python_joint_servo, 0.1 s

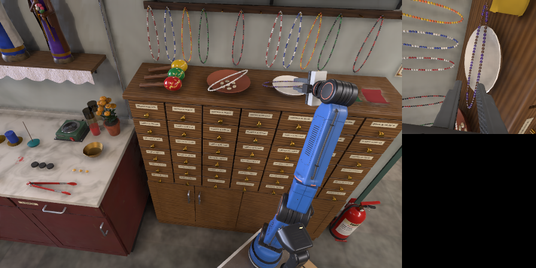R joints 62 -19 48 28 90 77, 512 -247 1488, 78 -46 -43, -35 24 -90, 26. Camera 54 654 2055, 57 -45 -69, -62 -79 0
arm.servo_j([1.080, -0.324, 0.829, 0.491, 1.568, 1.347])
arm.gripper.move(0.026)

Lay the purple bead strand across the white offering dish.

arm.servo_j([1.211, -0.345, 0.847, 0.614, 1.571, 1.290])
